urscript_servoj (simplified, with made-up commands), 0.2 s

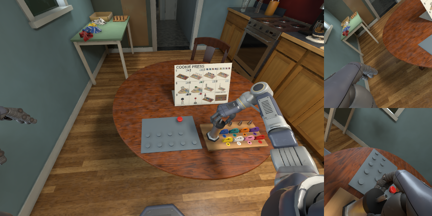R joints 52 60 -52 49 84 -103 -98, 503 -352 907, -1 8 -100, 1 100 8, 48, tips 15 15 124, 24 78 125, 6 79 125, -10 42 56, -22 42 51. L joints 96 77 -40 122 91 -104 19, 322 368 1163, 0 0 -100, -100 0 0, 96, tips 15 12 123, 21 -106 124, 4 -106 125, -13 -107 122, -28 -104 102. Torso joints 610. Base. Camera 113 -7 1472, 68 -5 -73, -8 -100 0
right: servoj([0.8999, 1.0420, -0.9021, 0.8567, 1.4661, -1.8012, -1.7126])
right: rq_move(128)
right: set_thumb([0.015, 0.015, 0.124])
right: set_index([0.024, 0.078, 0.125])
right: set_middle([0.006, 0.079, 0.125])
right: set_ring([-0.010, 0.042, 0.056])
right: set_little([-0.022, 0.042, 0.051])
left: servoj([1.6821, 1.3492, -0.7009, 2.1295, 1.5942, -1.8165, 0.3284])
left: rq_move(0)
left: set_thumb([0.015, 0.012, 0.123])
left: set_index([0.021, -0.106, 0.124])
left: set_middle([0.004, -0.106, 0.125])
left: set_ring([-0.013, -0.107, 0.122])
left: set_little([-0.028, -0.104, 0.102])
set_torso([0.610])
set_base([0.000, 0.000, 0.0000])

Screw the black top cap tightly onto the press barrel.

right: servoj([0.9060, 1.0369, -0.9232, 0.9098, 1.4254, -1.7824, -1.6795])
right: rq_move(167)
right: set_thumb([0.017, 0.044, 0.117])
right: set_index([0.022, 0.062, 0.122])
right: set_middle([0.006, 0.064, 0.121])
right: set_little([-0.022, 0.041, 0.051])
set_base([0.000, 0.000, 0.0001])
